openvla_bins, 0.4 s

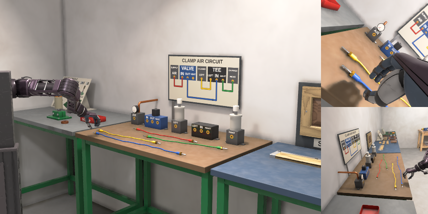R -407 116 2303, 21 92 33, 64 -39 66, 24, tips 13 22 104, 18 58 106, 3 59 105, -10 60 102, -23 61 92. Base. Camera 549, 0 -99 -16

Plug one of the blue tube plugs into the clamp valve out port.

143 148 159 102 124 166 84 128 128 128 128 128 128 128 128 128 128 128 128 128 128 128 128 128 128
